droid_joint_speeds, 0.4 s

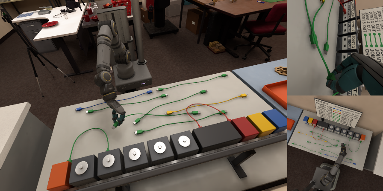R joints 28 19 13 98 35 25 -97, 584 -102 68, 34 -37 -86, 72 69 -1, 4, tips 12 28 104, 13 52 105, 5 37 57. Torso joints 389. Base. Camera 963 -11 611, -68 10 -72, 23 97 -9

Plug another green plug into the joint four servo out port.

[0.37, 0.21, 0.21, -0.36, 0.02, 1.01, -0.90, 1.00, 0.000, 0.000, 0.000, 0.000, 0.000, 0.000, 0.000, 0.000, -0.004, 0.000, 0.000, 0.000, 0.000]
